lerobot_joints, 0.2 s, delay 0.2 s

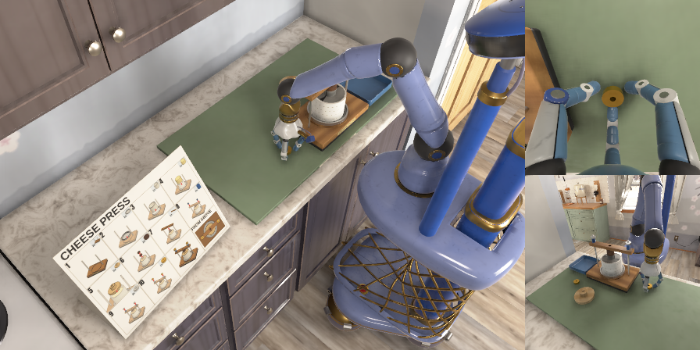R joints -41 24 -14 109 8 49 -37, 436 212 28, 0 0 -100, 51 86 0, 42, tips 0 -29 146, 25 14 146, -25 15 146. Torso joints 506. Base. Camera -229 1039 1231, 43 -45 -78, -74 -68 -1
{"j1.pos": -40.8, "j2.pos": 23.5, "j3.pos": -14.1, "j4.pos": 108.6, "j5.pos": 7.8, "j6.pos": 48.7, "j7.pos": -37.0, "grip.pos": 29, "thumb_x.pos": 0.0, "thumb_y.pos": -28.9, "thumb_z.pos": 146.3, "index_x.pos": 24.7, "index_y.pos": 14.4, "index_z.pos": 146.3, "middle_x.pos": -25.2, "middle_y.pos": 14.7, "middle_z.pos": 146.1, "t1.pos": 506.1, "forward.pos": 0.0, "left.pos": 0.0, "turn_left.pos": 0.0}

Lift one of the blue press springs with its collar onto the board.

{"j1.pos": -40.9, "j2.pos": 22.1, "j3.pos": -14.2, "j4.pos": 107.7, "j5.pos": 7.2, "j6.pos": 51.0, "j7.pos": -36.5, "grip.pos": 29, "thumb_x.pos": 0.0, "thumb_y.pos": -27.4, "thumb_z.pos": 145.3, "index_x.pos": 20.5, "index_y.pos": 11.9, "index_z.pos": 144.8, "middle_x.pos": -23.3, "middle_y.pos": 13.3, "middle_z.pos": 144.6, "t1.pos": 506.2, "forward.pos": 0.0, "left.pos": 0.1, "turn_left.pos": 0.0}
